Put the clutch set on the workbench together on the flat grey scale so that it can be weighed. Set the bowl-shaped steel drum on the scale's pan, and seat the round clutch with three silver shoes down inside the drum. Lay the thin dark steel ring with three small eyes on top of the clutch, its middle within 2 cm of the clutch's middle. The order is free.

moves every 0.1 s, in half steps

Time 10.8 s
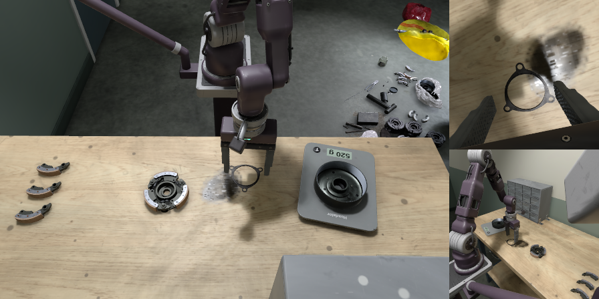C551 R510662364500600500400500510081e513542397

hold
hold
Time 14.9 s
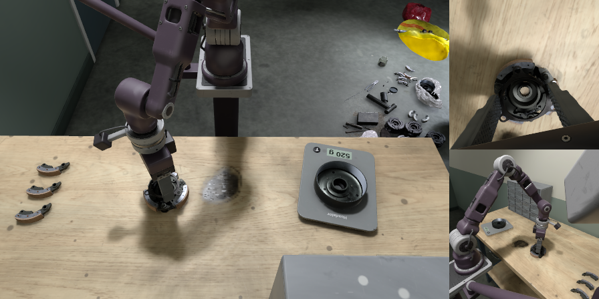C551 R462659352500600500452500588066e492549385

hold
hold
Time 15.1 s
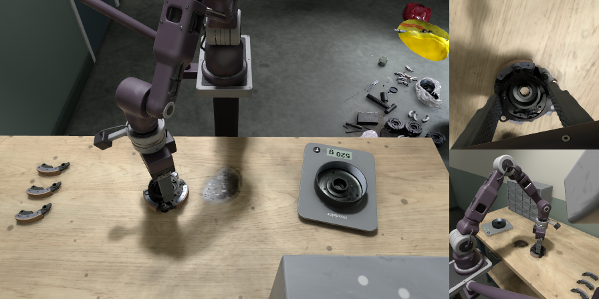C551 R462659352500600500452500588066e492549385

hold
R501510501
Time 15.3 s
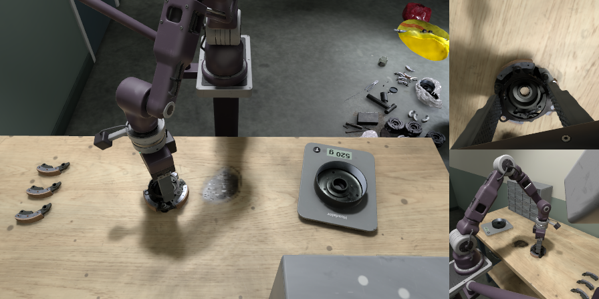C551 R462659352500600500452500588066e492549385

R503520503
R503522503
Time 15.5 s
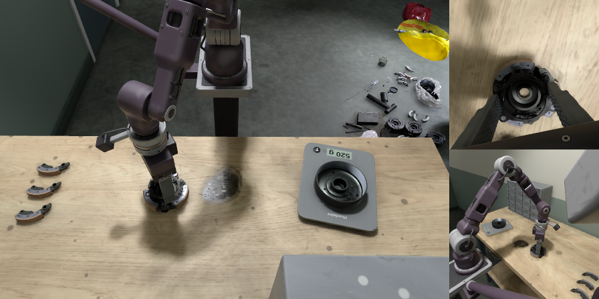C551 R462661352500600500452500588066e492550384

R501516501500500500510
R501510499
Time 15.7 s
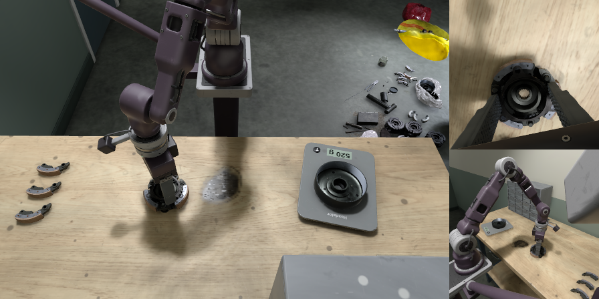C551 R463662352500600500452500588066e492551383

hold
hold
